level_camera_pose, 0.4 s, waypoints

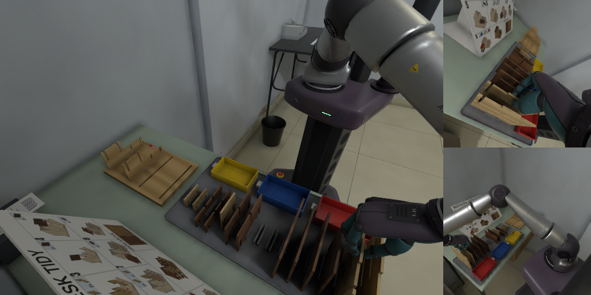R 238 417 176, 0 100 0, -85 0 53, 0, tips 16 40 124, 22 56 125, 4 55 124, -10 40 66, -21 39 60. Base. Camera 558, -3 66 75, 100 5 0
R560604294500600500415500553000t500500500i500500500m500500500r500500500l500500500 B500500500

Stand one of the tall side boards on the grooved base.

R559596294500600500415500553000t501513495i499495498m501494497l499500500
